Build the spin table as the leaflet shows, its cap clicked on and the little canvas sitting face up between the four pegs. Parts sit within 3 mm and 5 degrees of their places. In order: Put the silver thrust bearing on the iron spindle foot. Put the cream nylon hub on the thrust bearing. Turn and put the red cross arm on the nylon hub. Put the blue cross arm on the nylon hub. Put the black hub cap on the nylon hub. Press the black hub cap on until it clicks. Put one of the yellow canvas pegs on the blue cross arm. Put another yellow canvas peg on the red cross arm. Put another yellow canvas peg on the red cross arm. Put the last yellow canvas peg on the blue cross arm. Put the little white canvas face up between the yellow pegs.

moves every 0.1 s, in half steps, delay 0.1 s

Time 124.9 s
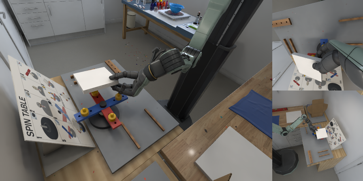C545 R487599354402513513513599499012t523542648i530575648m510571650r487551567e584589408

R533534444506498502500
R523540462504498502500
R514532478504500502500t495526489
R511520485
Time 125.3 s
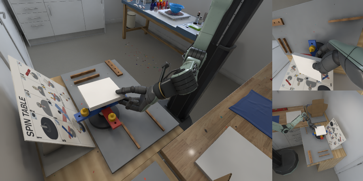C545 R494606343401511513511599504012t523542648i530575648m510571650r487551567e586587403

R505510493500498500500
hold
hold
hold
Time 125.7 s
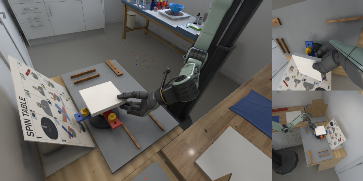C545 R495608341401511513511599504012t522541648i530575648m510571650r487551567e586587402

R500500500504498502500
R500502500507498503500
R500504500510496502500
R500502500510496502500
